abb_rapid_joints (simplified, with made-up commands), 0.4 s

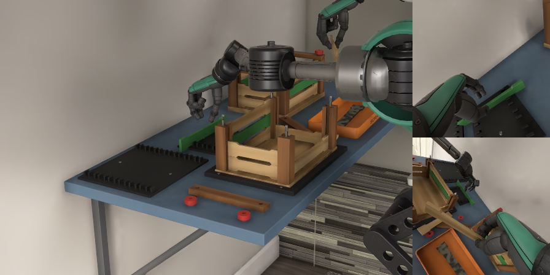R joints 121 96 -90 124 97 -71 5, 435 -329 237, -1 1 -100, 91 42 -1, 2, tips 14 37 124, 23 54 125, 6 55 125, -10 39 58, -22 42 51. L joints 97 1 -97 54 53 -60 66, 690 -64 68, 8 1 -100, -100 2 -8, 23, tips 15 -28 125, 24 -65 126, 7 -66 125, -10 -40 66, -22 -39 60. Torso joints 194. Base. Camera -284 1435 667, 51 -79 -35, -84 -54 -3
T_ROB_R: MoveAbsJ [121.5,95.9,-90.3,123.7,97.2,-71.3,5.1], v10, fine, tool0;
T_ROB_R: g_MoveTo 2.4;
T_ROB_R: Set_thumb [14.0,37.2,124.4];
T_ROB_R: Set_index [23.3,54.3,124.6];
T_ROB_R: Set_middle [5.9,54.8,125.1];
T_ROB_R: Set_ring [-9.7,38.6,58.0];
T_ROB_R: Set_little [-21.9,41.9,50.9];
T_ROB_L: MoveAbsJ [96.6,0.6,-97.4,54.1,53.0,-59.9,65.7], v10, fine, tool0;
T_ROB_L: g_MoveTo 22.8;
T_ROB_L: Set_thumb [14.8,-27.9,124.6];
T_ROB_L: Set_index [23.6,-65.4,125.5];
T_ROB_L: Set_middle [6.8,-65.9,125.2];
T_ROB_L: Set_ring [-9.9,-40.5,66.2];
T_ROB_L: Set_little [-21.7,-38.9,59.8];
Set_torso [193.6];
Set_base [0.0,0.0,0.0];

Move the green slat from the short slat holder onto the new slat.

T_ROB_R: g_MoveTo 0.0;
T_ROB_R: Set_thumb [15.1,53.3,119.0];
T_ROB_R: Set_index [21.6,46.0,121.2];
T_ROB_R: Set_middle [5.2,46.3,120.5];
T_ROB_R: Set_ring [-9.8,39.2,57.7];
T_ROB_R: Set_little [-21.5,41.9,50.8];
T_ROB_L: MoveAbsJ [95.6,0.8,-97.9,53.9,52.0,-59.0,66.3], v20, fine, tool0;
T_ROB_L: g_MoveTo 13.4;
T_ROB_L: Set_thumb [14.8,-33.9,124.6];
T_ROB_L: Set_index [23.6,-59.5,125.5];
T_ROB_L: Set_middle [6.8,-60.9,125.2];
T_ROB_L: Set_little [-21.3,-39.0,59.0];
